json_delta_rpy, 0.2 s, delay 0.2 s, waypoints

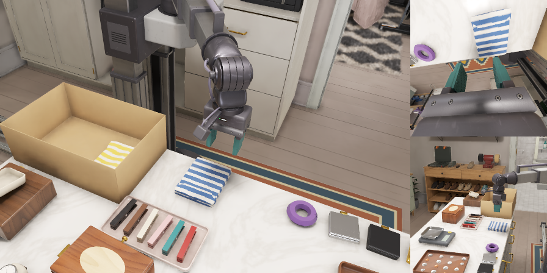R 438 -533 163, 0 0 -100, -100 0 0, 54. Camera 621 -1117 693, -28 71 -65, 91 41 5

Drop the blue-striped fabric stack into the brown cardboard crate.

{"arm": {"position": {"x": 0.0, "y": -0.1, "z": -14.8}, "rotation": {"roll": 0.0, "pitch": -0.1, "yaw": 0.0}}}
